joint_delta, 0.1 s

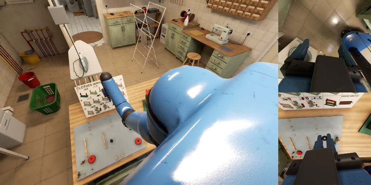R joints 22 33 76 0 -106 0, 592 -418 1064, 4 -1 -100, -38 -93 0, 16. L joints 62 26 71 0 -97 -62, 321 670 977, 0 0 -100, 0 -100 0, 94. Torso joints 841. Base. Head -55 47. Camera 76 -65 1767, 39 -56 -73, -82 -57 0

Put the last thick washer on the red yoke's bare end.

R551494539497471493493 L500500499500500500500 B500500500
